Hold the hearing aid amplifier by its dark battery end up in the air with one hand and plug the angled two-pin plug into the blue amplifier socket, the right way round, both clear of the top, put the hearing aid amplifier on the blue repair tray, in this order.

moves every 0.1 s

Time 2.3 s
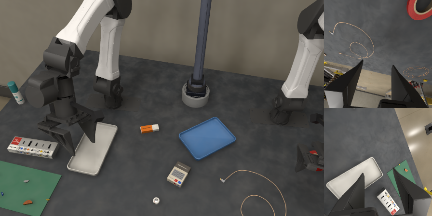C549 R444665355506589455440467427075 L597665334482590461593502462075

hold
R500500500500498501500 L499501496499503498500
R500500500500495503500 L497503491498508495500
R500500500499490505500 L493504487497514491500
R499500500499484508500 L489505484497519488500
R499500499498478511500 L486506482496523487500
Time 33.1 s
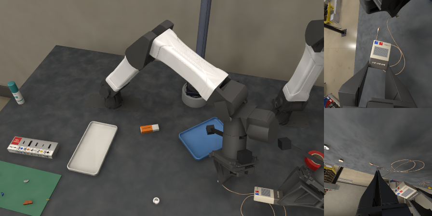C549 R539675334503583444597511521001 L571669321449579465540558571045

R503479480486529479500
R503478481486528479500
R502478481486528478500
R502477480485528478500
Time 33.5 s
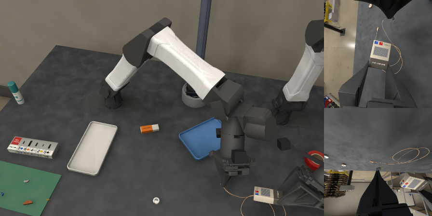C549 R540674331501578437600498499001 L571669321450579465540557572045

R504476481486526478500
R505478481486525479500
R507486483488522481500
R507494485490519484500
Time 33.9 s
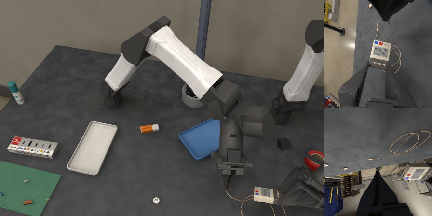C549 R542673328499572431597483481001 L571669321450579465540557572045

R511495485491516486500
R514493484492513488500
R513492485493510491500
R511494487
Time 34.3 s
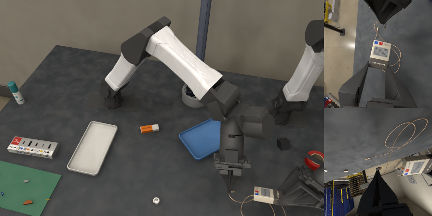C549 R544672326499569428592473473001 L571669321450579465540557572045

R510496489495505495500
hold
hold
hold
R505502494
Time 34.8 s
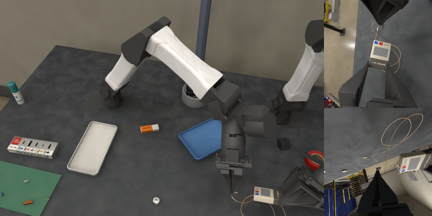C549 R545671325499568427591470472001 L571669321450579465540557572045

R503502495 L498499497501499500500
R502501497498502500500
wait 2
R506503496502502498500
R510503495506502497500
R514501492508503496500
R517500492509502495500
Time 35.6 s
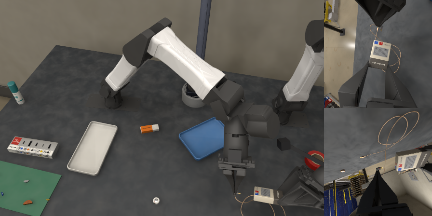C549 R547669323500568427590468470001 L571669321450579465540557572045

R514503496510502496500
R508507498510502498500
R503510500509502499500
hold
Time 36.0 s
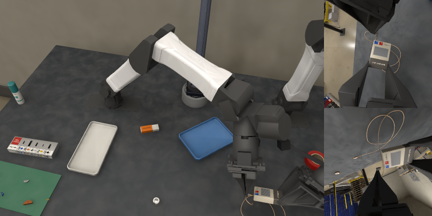C549 R551666320503571429588465468001 L571669321450579465540557572045

hold
hold
hold
hold
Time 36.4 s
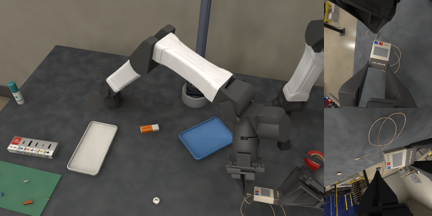C549 R551667321502573431588467467001 L571669321450579465540557572045

hold
hold
R501507499
R501505499503501499500
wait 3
R497506497501501502500 L497499498
R494505495500501504500 L495499499501500500500
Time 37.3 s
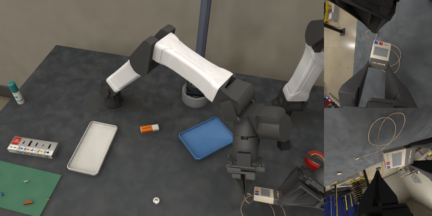C549 R551666321502572431588466467001 L571669321450579465540557572045

R493505495499500505500 L494499499
L494499499
R493505495 L495499499501500500500
hold
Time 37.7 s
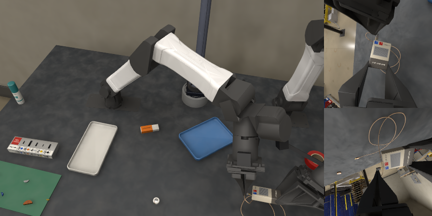C549 R550666321502572431589467468001 L570669322450579466541557571045

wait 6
R493505495499501504500 L496497499501499502500
R492505494499502504500 L494496499502499504500
L494495499
hold
hold
hold
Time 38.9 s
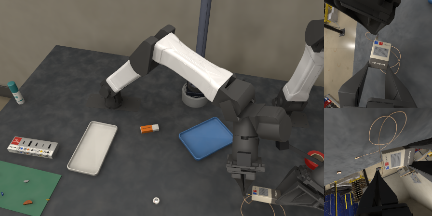C549 R550666321501572431589467468001 L570669322450579466540557572045

R493505495
hold
hold
hold
L493495500
L493495500501501504500
hold
hold
L493495500
hold
hold
hold
hold
L493495500501501504500
hold
hold
L493495500
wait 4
R496502497500501502500 L494497501500501502500
R499500498500501500500 L494498501500502501500
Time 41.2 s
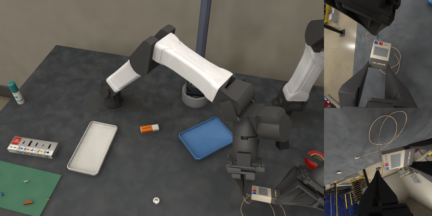C549 R550666321501572431589467468001 L569669322449579466540557572045

R500499499 L493499502499502500500
R501498498499500499500 L492499503500503501500
R511491495497500494500 L491500506502503502500
R523482492494499489500 L489500511504504504500
R533473489492498483500 L486500516506506505500
R541464486489498479500 L482501521507507507500
R548455484487498474500 L479501525509508508500
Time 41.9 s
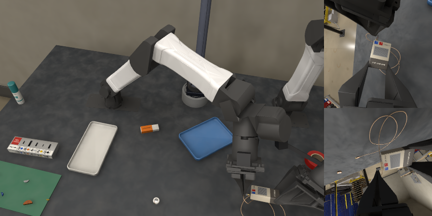C549 R551666322502572431589467468001 L569669322449579466540557572045

R554448482486497470500 L477501529510510509500
R558443482485497468500 L475501532511510510500
R561439482484496467500 L473501534512511510500
R561439481484496466500
R561439481
L474501534512511510500
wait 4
R548454485487497474500 L481501524509508507500
R535468490491498481500 L488501514505505504500
R521481494495499489500 L496500505502502501500
R509492498498500495500 L502499498499499499500
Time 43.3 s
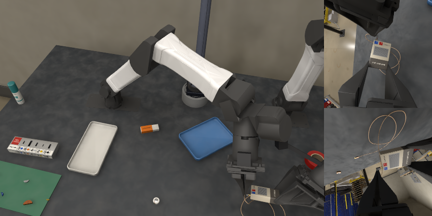C549 R551666321502572430589466468001 L569669322449579466541557572045

R504497499499500498500 L501499498
R502499500500500499500 L498500500500500500500
R503500500
L497499501500501501500
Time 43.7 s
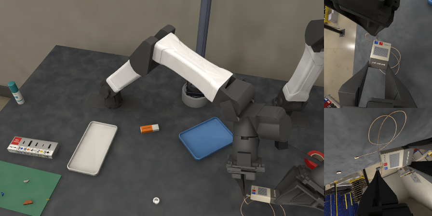C549 R551666321502572430589467468001 L569669322449579466540557572045

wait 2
R508497499499499496500 L502498500499501502500
R512496498499498494500 L506496499499500503500
R514495498499498493500 L509495498498500504500
R514495498499498493500 L508495498
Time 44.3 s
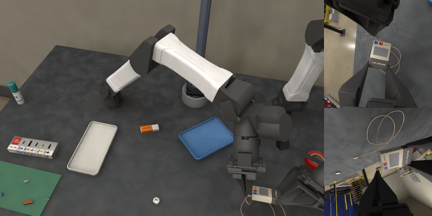C549 R552665321503571430588465469001 L571669321449579465539557572045

L506495499
R511496499
hold
hold
hold
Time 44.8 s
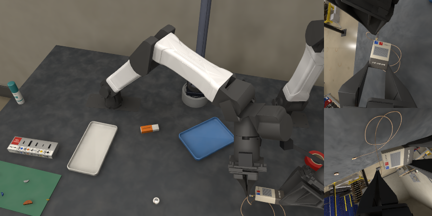C549 R553665321504571430588464469001 L572668321449578464539558572045

hold
R507497500
R507498501500499497500
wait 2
R515492496496493496500 L509493498499499506500
R523486491493488495500 L518490496498497508500
R528482488490484495500 L523488494497496510500
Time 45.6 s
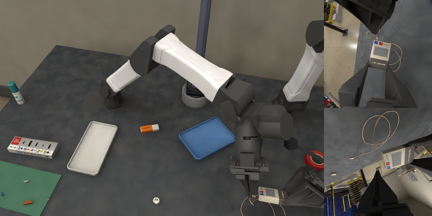C549 R554664320508569428588462473001 L575667320448576462535559572045

R528481489490484495500 L521488495497497510500
R523484491491487496500 L511489498
R517489495494490497500
hold
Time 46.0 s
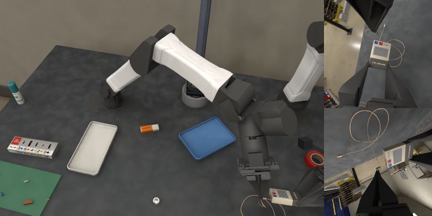C549 R559660317516563424589458484001 L580666319445573459529562572045

hold
L498496501499502503500
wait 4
R504500502500497500500
R503500503
hold
hold
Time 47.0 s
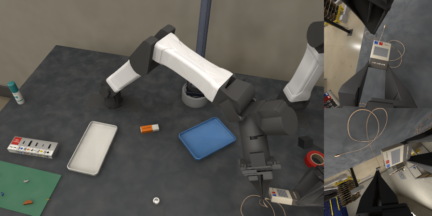C549 R560660317517563424590458486001 L580665319445573459529563572045

R505501504501496499500
R506501505502496499500
R507501506502495498500
R507501506
R506501505
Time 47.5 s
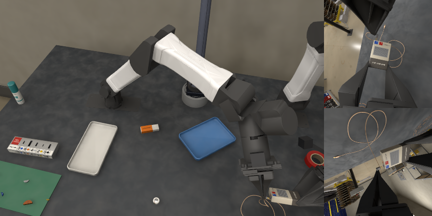C549 R560660317519563425589457487001 L580665319445573459529563572045

hold
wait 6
R505501504501497499500
R505501504501496499500
hold
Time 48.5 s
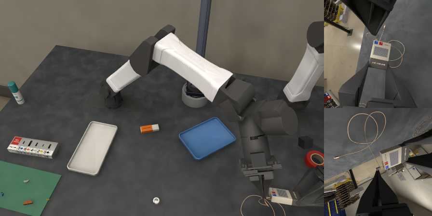C549 R561660317520564426589457487001 L580665319445573459529563572045

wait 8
L499497500
hold
hold
hold
hold
hold
hold
hold
L500497500498502502500
L501497500
hold
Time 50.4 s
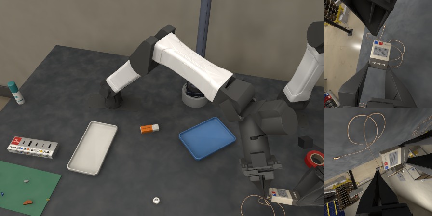C549 R561660318521564426589457488001 L580665319445573459530563572045

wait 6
R502500501500499500500 L497498500499502501500
R500499500500500500500 L494498501
L492498501
R502498500499500499500 L491498502500503501500
R511491500498499495500 L491499506501503502500
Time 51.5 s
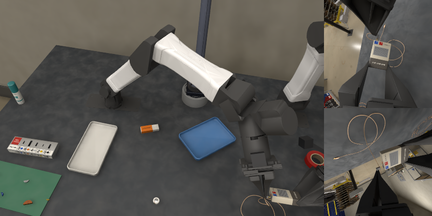C549 R561660318521564426589457487001 L579665319444573460530563571045

R522482500496497490500 L489499510503504504500
R530473499494496485500 L486499514505505506500
R539464499492494480500 L482499518506507507500
R546455499491493477500 L478499522507508509500
R552448500490493473500 L475498525508509510500
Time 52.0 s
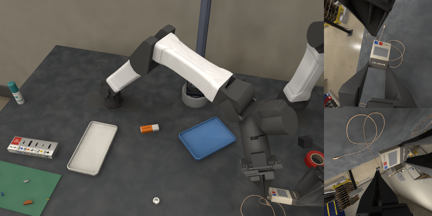C549 R562660318522563426589455488001 L579665319444572460530563571045

R556444501489492471500 L473498527509510511500
R559440501488491470500 L472498529510510511500
R559439501488491469500 L472498529
R559439501 L472498529
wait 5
R500500500500500500500 L500500500500500500500
hold
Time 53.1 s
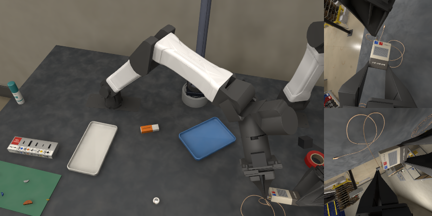C549 R562659318522563426589455488001 L579665319444572460531563571045

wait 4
R502499501 L498499500
R499502502501500501500 L500499499499500500500
R495504502501500502500 L501499497499499499500
R498502502501500501500 L500499498499500500500
R503499501500499499500 L497499500500501501500
R505497501500499498500
hold
hold
R504498501499499499500 L499499500501499502500
R504498501499498500500 L501498499501498502500
hold
hold
L500498499501498502500
hold
hold
